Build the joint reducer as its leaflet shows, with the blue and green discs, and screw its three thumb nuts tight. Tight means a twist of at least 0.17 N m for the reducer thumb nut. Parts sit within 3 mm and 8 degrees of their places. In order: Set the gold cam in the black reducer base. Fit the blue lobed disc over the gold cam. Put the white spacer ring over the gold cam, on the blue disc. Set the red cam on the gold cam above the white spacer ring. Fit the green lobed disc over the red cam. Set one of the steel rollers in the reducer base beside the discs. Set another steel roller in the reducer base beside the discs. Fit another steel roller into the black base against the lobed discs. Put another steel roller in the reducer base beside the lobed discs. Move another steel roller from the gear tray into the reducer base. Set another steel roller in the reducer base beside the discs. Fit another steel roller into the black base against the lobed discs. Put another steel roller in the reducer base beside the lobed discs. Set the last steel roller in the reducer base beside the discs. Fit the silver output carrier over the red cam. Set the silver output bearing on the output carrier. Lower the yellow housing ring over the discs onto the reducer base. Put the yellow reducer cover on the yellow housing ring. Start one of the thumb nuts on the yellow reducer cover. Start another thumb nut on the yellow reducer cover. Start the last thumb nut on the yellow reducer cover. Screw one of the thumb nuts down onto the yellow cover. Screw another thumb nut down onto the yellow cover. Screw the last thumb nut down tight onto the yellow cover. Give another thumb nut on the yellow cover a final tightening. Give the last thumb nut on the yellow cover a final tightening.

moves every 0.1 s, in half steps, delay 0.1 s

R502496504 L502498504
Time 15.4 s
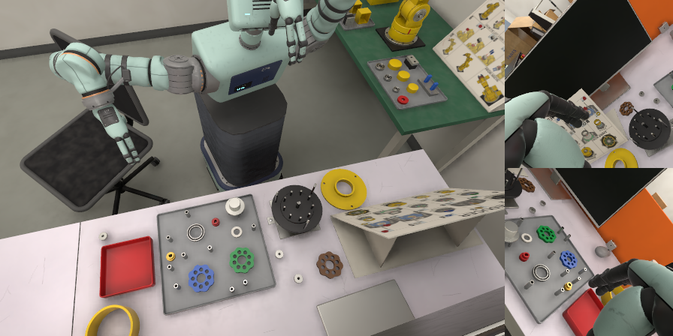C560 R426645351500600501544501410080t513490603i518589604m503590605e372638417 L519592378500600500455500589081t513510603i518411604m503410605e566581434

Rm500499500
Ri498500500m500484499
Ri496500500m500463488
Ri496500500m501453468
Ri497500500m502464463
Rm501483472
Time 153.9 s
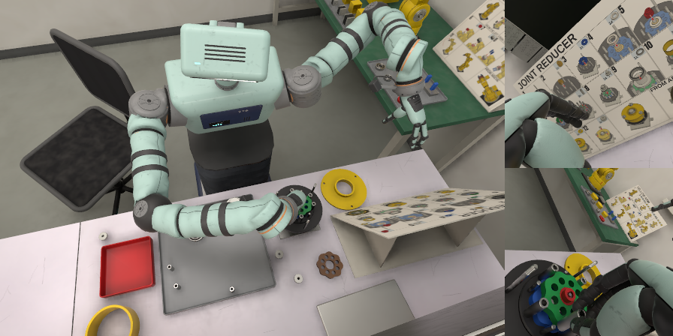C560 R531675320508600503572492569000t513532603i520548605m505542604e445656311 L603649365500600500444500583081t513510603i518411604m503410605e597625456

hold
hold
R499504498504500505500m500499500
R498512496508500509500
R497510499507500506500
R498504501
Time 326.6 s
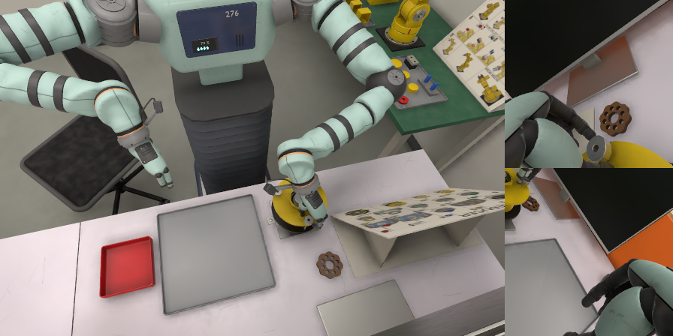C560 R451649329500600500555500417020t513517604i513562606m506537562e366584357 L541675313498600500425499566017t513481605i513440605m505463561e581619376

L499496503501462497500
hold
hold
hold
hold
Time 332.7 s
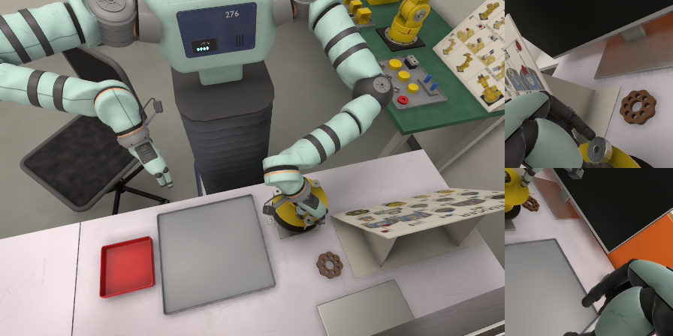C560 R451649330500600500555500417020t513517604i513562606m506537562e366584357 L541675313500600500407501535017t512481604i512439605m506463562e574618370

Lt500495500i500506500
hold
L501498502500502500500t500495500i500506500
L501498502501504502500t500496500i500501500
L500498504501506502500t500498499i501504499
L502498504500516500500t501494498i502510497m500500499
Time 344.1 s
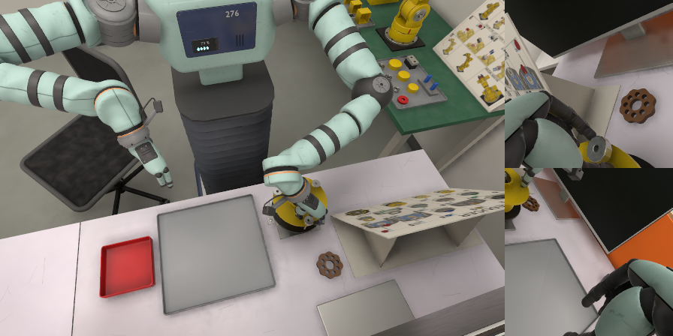C560 R451649329500600500555500417020t513517604i513562606m506537562e366584357 L541675313501600500406500535017t513481604i513440605m506463562e573618370

L500498504500502500500t500496500i500505500
L500496504500504500500t500497501i500500499
L501496502500506500500t500497500
L501498502500514500500t500496500
L502498504499544503500t500499500i500499500
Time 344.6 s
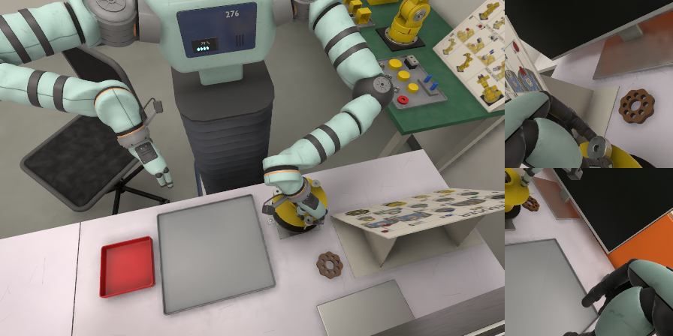C560 R451649329500600500555500417020t513517604i513562606m506537562e366584357 L541675313501600500408500538011t513477605i513442605m506463562e574618370

L502498504499578503500t500495499i501505500m500500499e555502538
L503496503500594500500t500491497i501511498m500500497
L503496503500598500500t500487496i502515496
L503498503498598501500m500500497
L502496504499600503500t499487496i502514496m500500497e553472543
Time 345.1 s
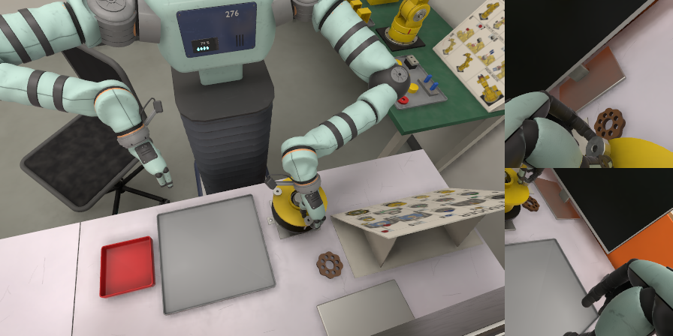C560 R451649329500600500555500417020t513517604i513562606m506537562e366584357 L541675313501600501452500588009t514475604i513443605m506463560e587617380

L502496504499600503500
L503498503499598503500m500500497
L503496503501594502500
L505496502501588502500
L504496500498584501500m500500498
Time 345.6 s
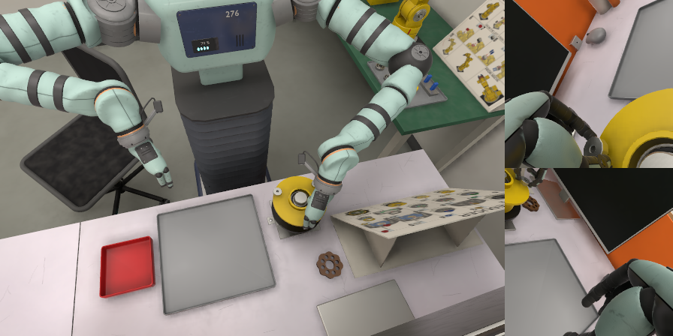C560 R451649330500600500555500417020t513517604i513562606m506537562e366584357 L541676313501600501542499591008t513474604i513443605m506463556e597609387

L504496500498586501500
L504496500501590502500
L503496501502594504500m500499498
L502496499501598502500
L500496500501600502500
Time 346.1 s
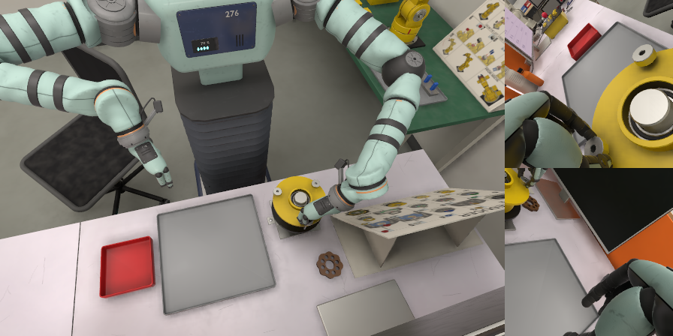C560 R451649330500600500555500417020t513517604i513562606m506537562e366584357 L542675313501600500596499530008t514474604i513443605m506463554e591613382

L501496502501580502500
L499494503500540500500
hold
L499496503t499490497i502511497
Lt498494498i501507498
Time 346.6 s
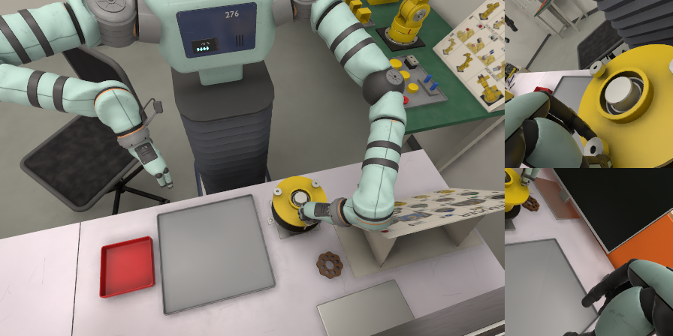C560 R451649329500600500555500417020t513517604i513562606m506537562e366584357 L542675313500600500597500475009t514474604i513444605m506462553e580616373

Lt498496499i501506499m500500501
Lm500501501
hold
Lt499494499m500501501
hold
Lt499496499i500503499
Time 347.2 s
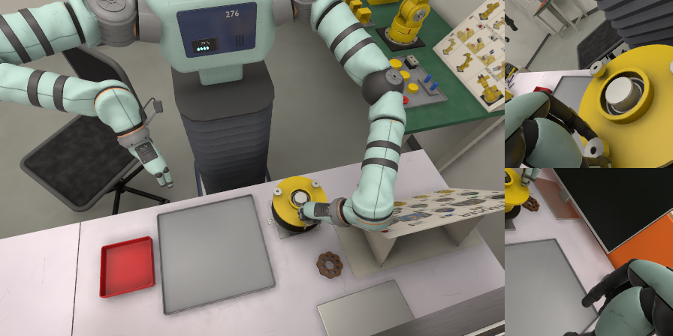C560 R451649329500600500555500417020t513517604i513562606m506537562e366584357 L542675313500600500597500475010t513476605i513444605m506463554e579616373

Lt500499500i500501500
Lt500501500i500499500m500500499
L501496502500498500500t500502500i500499500
L501496502500496500500t499502500i500498500
L499498503498492501500t499503500i500497500
L499498503498476501500t500503500
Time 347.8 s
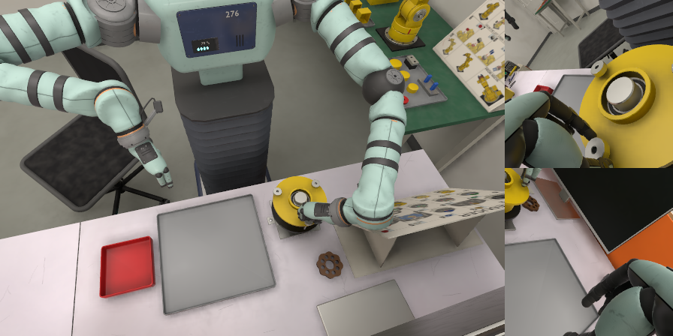C560 R451649329500600500555500417020t513517604i513562606m506537562e366584357 L542675313500600500597500477013t513478605i513441605m506463553e580615373

L502498504500442500500i500499500e547492534
L502498504500414500500t500502500i500501500m500500503
L502496504500404500500i500501500m500500505
L501496502498404501500m500501506
L499496503498410501500m499500505
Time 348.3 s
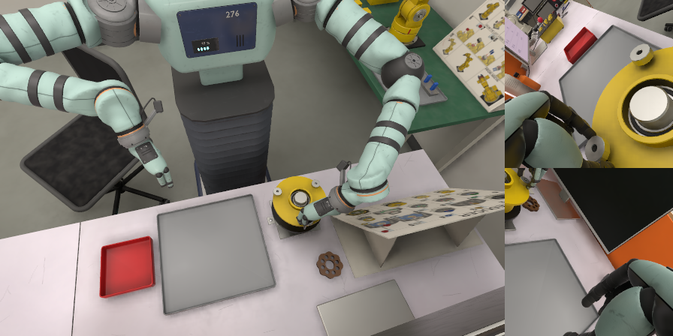C560 R451649330500600500555500417020t513517604i513562606m506537562e366584357 L542676313501600501590499543016t513481605i513440605m506463557e592612383

L499496503498416501500m499500504
L497498503499420503500e508488508
L495496504499420503500
L499496503500414500500
L500498500499408498500m500500501
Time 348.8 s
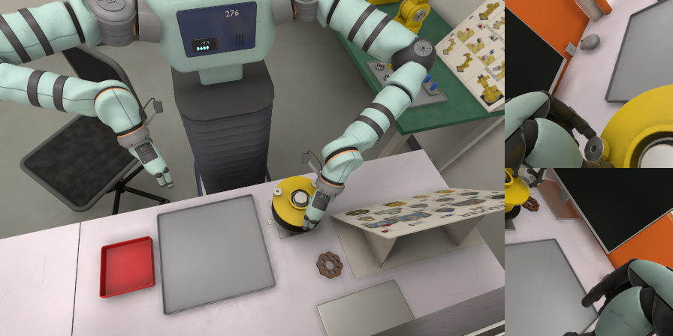C560 R451649329500600500555500417020t513517604i513562606m506537562e366584357 L541675313500600501533499594017t513481605i513440605m505464561e597607387

L500498500497404499500
L500496500497402499500
L498496501499400498500
L498498501501400497500
L499498503501402497500e430514447
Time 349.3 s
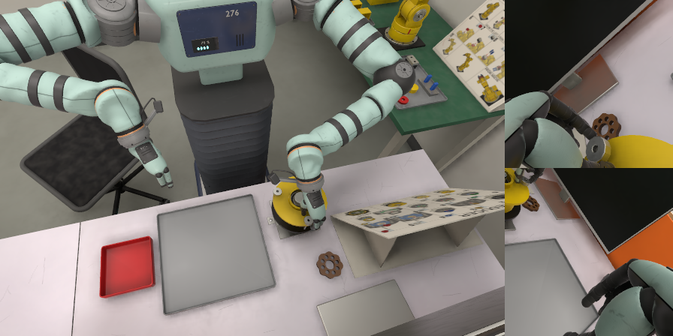C560 R451649329500600500555500417020t513517604i513562606m506537562e366584357 L541675313498600500445500583017t513481605i513440605m505464562e588616380

L499498503503402497500
L499496503503426497500
L499494503501464497500
hold
hold
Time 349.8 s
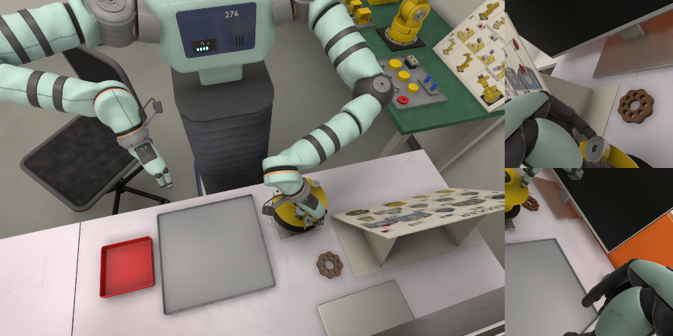C560 R451649329500600500555500417020t513517604i513562606m506537562e366584357 L540675312500600500406500535017t513481605i513440605m505464562e574617370

hold
hold
L501498502t500496500i500503500
L501498502500502500500t500494500i500505500
Lt500494500i500505500
L502496504500502500500t500495500i499500500
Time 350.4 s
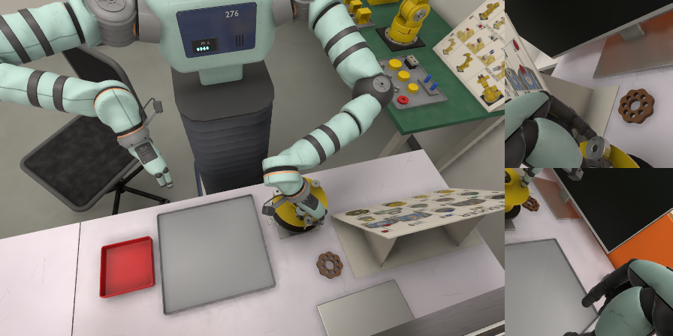C560 R451649329500600500555500417020t513517604i513562606m506537562e366584357 L541675313500600500407500536012t513477605i513442606m505464562e574617370

L502496504500506500500t500499499i500503499
L501498502500518500500t500494498i501508498m500500499
L501498502500550500500t500490497i501513497m500500497
L502498504500584500500t500488497i501513497
L504496505500600500500i502513497m500500497e569494549
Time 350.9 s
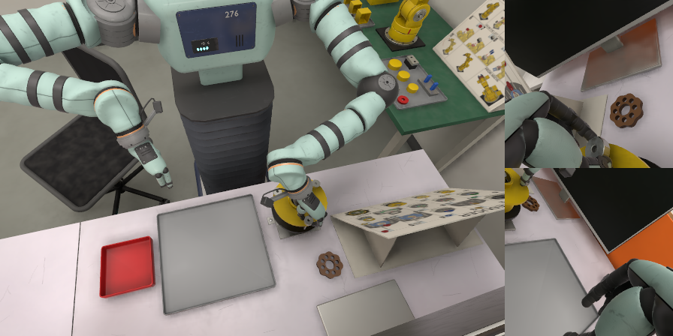C560 R451649329500600500555500417020t513517604i513562606m506537562e366584357 L541675312500600500420500560009t513475604i513444605m505464560e577618373

L502496506499604503500t500487496i502514496m500500497
L502498504499604503500
L502498504498604501500m500500497e549468540
L502498504501604502500
L502498504501602502500
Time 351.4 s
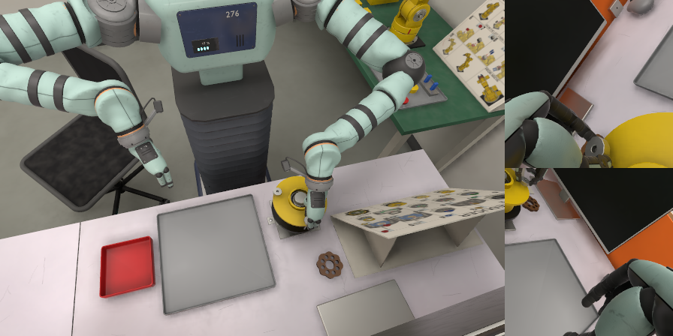C560 R451649330500600500555500417020t513517604i513562606m506537562e366584357 L541676313501600500506500600008t514474604i512444605m505464556e594613385

L503498503501596502500m500500498
L504496500501588502500e498486494
L504496500501590502500e487530495
L503498501501598502500m500499499
L501498502500602504500
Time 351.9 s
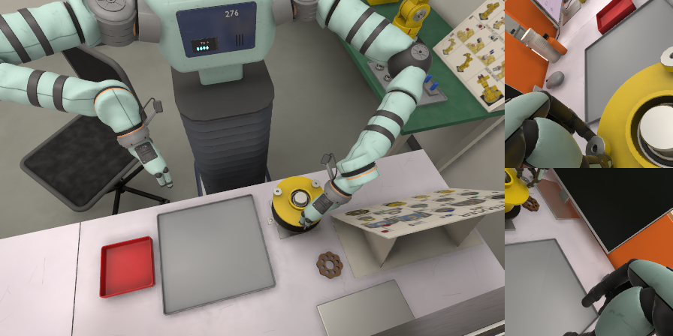C560 R451649330500600500555500417020t513517604i513562606m506537562e366584357 L542676313502600500582498557008t514474604i512443605m505464554e596609386

L501496502502604504500
L499496503501578502500t498489496m500499499
L499496503501534502500
hold
Lt498490497i503512496
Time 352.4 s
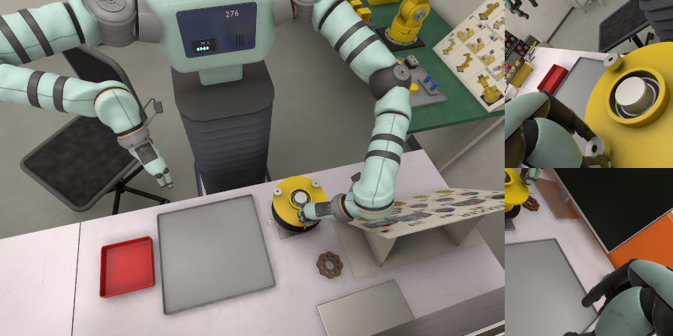C560 R451649329500600500555500417020t513517604i513562606m506537562e367584357 L542676313499600500600501497009t514474604i512444605m505462553e585616378

Lt498492498i502510497
Lt499496499i501505499
Lt501500500i499500500
Lt501501500i500499500
Lt501501500i500498500
Lt500502500i500498500
Lt500503500i500497500
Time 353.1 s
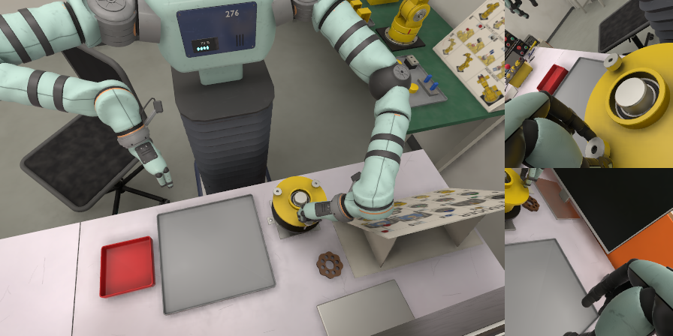C560 R451649329500600500555500417020t513517604i513562606m506537562e366584357 L542675313499600500600501497013t514477604i512441605m505462553e585616377

Lt500506500i500496500m500501504
L499494503t499505500i500497500m500500505
L498480505t499504500m500500505
L497460508500496500500m500500505
L490456513500484500500m500501504
L481464521500474500500m500500502
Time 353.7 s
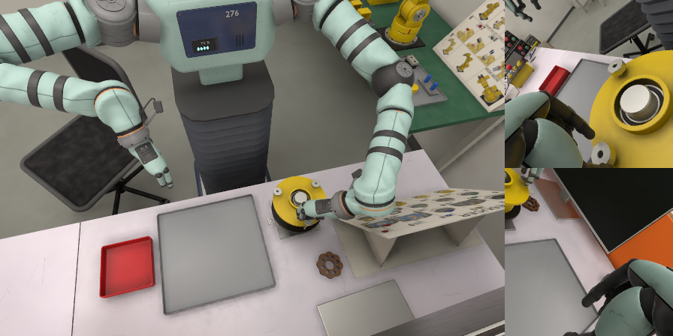C560 R451649329500600500555500417020t513517604i513562606m506537562e366584357 L541671313499600500600501498020t513483604i512438605m505462558e586614378

L477478527500468500500m500500502
L476490530500466500500
L475496528500464500500e525482522
L475498528501464502500m500500501
L475496528501466502500
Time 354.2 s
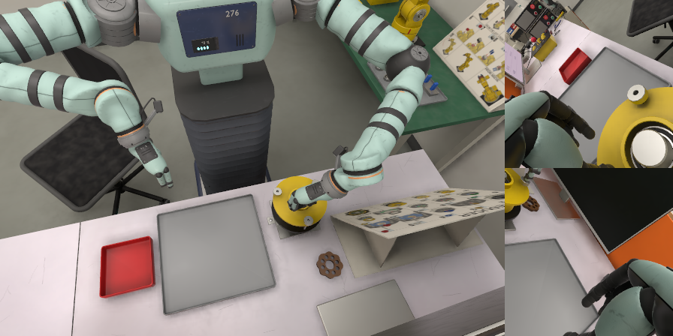C560 R451649330500600500555500417020t513517604i513562606m506537562e366584357 L535667320501600500596499528020t513483604i512437605m505463561e595609385

L475496528500466500500
L475498528500466500500
L474498531501466502500
L474498531501466502500
L475500528500466500500
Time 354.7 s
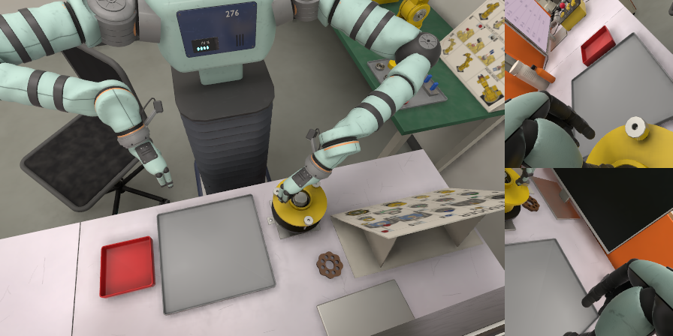C560 R451649329500600500555500417020t513517604i513562606m506537562e366584357 L528667327500600500581500558020t513483604i512437605m505463562e599604388

L476510525500468500500
L478522525500470500500
L484530518500476500500
L491532510
L498524505500474500500
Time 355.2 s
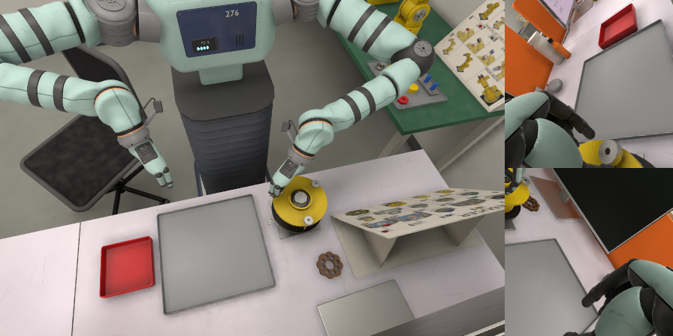C560 R451649329500600500555500417020t513517604i513562606m506537562e366584357 L522671333500600500562500579020t513483604i512437605m505463562e598610389

L500510504500438500500
L499498503500416500500
L498496501497412499500
L500496500499410498500e451542466
L501496502499410498500
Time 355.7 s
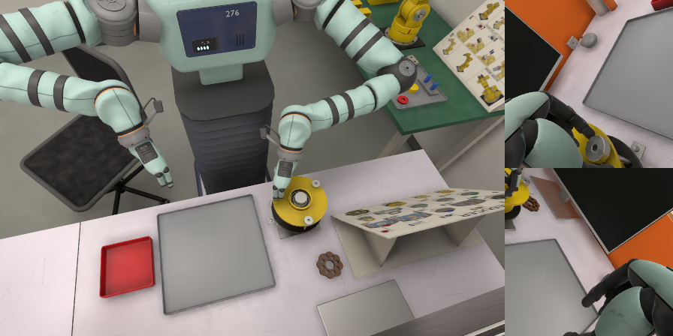C560 R451649330500600500555500417020t513517604i513562606m506537562e366584357 L521675334499600501510500599020t513483604i512437605m505463562e592622387

L501496502499410498500
L499496503501410497500e431530460
L498496501500436496500
L498496501498472496500
hold
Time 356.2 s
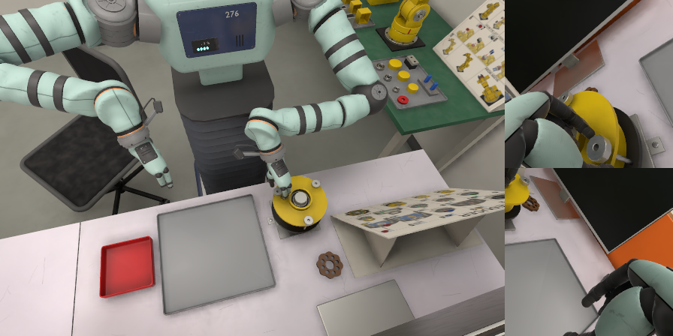C560 R451649329500600500555500417020t513517604i513562606m506537562e366584357 L521675334499600500437500578020t513483604i512437605m505463562e577630378

hold
hold
hold
hold
L503498503
L503498503
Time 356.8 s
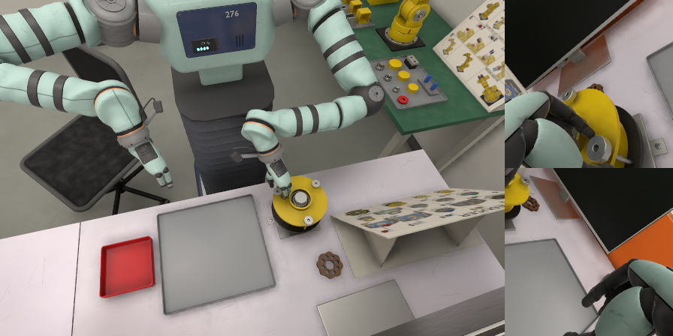C560 R451649329500600500555500417020t513517604i513562606m506537562e366584357 L521675334500600500435500576020t513483604i512437605m505463562e576630377

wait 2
Lt500497500i500504500
Lt500495500i500506500
L501498502500502500500
Lt500496500i500506500
Lt500496500i500504500
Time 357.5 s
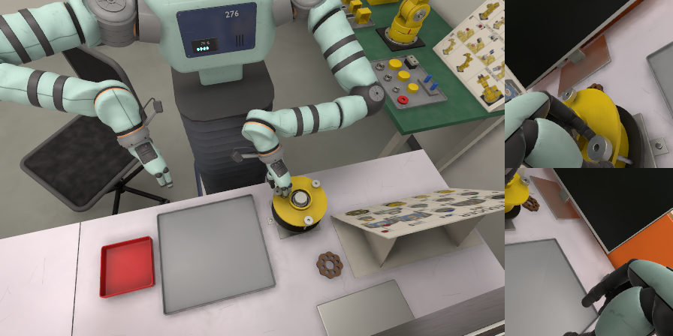C560 R451649329500600500555500417020t513517604i513562606m506537562e366584357 L522675334500600500435500576014t513479604i513442606m505463562e576630378

L500496504500502500500t500496500i500501500
L500496504500508500500t500501500i500503499
L501496502500518500500t500496499i501509498
L501498502501550502500t500491497i502515496m500500497
L500498504501586502500t501487496i503516495
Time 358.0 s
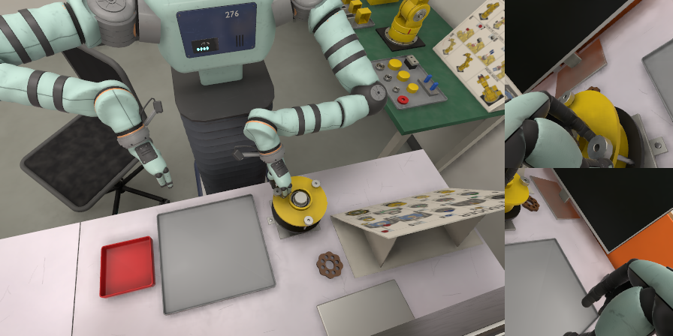C560 R451649329500600500555500417020t513517604i513562606m506537562e366584357 L522675334501600500441500581011t513477604i512443606m505463562e578630379

L500496504498604501500e571456539
L500496504498606501500i503516495m500500497
L498496505501606502500
L498498505501608502500m500500497
L498498505502602504500m500500497
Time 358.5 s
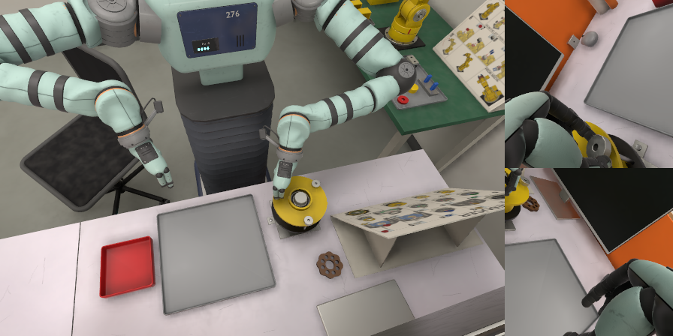C560 R451649329500600500555500417020t513517604i513562606m506537562e366584357 L522675333501600500528499596009t513475604i513444606m505463558e594619388

L498496505502596504500
L500496504501592502500
L501496502501590502500t504490497i502516495m500500498
L501496502501592502500
L499494503501600502500
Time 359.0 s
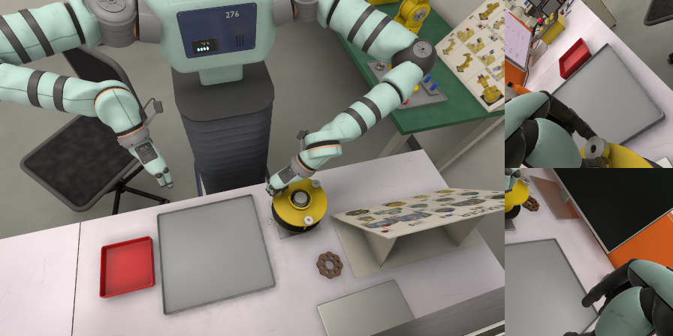C560 R451649329500600500555500417020t513517604i513562606m506537562e366584357 L522675333501600500593499536009t512475604i513444605m505463554e596606385

L498496505501606502500
L498496505501606502500
L498496505501604502500
L498496505500606500500
L500496504499606498500e416488446
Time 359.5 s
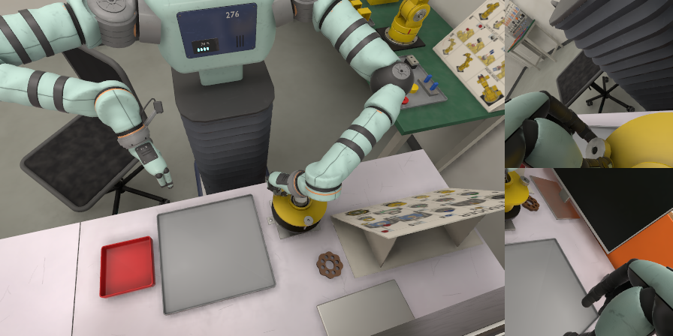C560 R451649329500600500555500417020t513517604i513562606m506537562e366584357 L521675333499600500582501443009t514477604i513446605m505463553e582613374

L500496504499606498500t500487497i502512496m500499500
L500496504499604498500
L500496504497604497500
L501496502497586497500
L501496502499544498500
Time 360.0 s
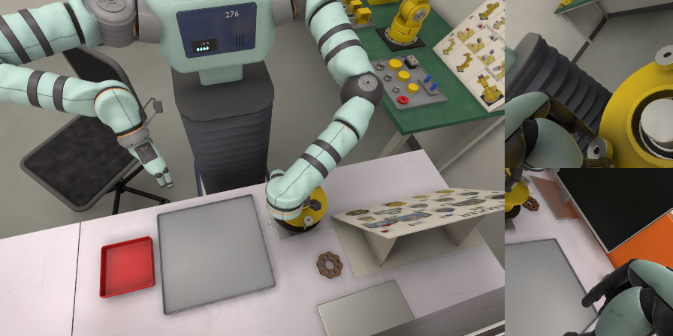C560 R451649329500600500555500417020t513517604i513562606m506537562e366584357 L521675334498600500496500400010t515478604i513447605m505462553e562611363

hold
hold
Lt499489497i502510497
Lt500496499i501504499
L499496503499498498500t500501500i500499500
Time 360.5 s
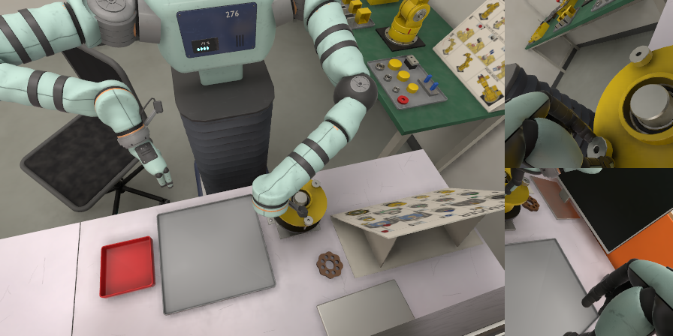C560 R451649329500600500555500417020t513517604i513562606m506537562e366584357 L521675333499600501477500403010t515477604i513446605m505462553e560610362

L500496504499496498500t500502500
L502496504500494500500t500502500i500499500
L501496502500484500500t500502500i500498500
L501498502500448500500t500503500i500497500
L503498503500414500500
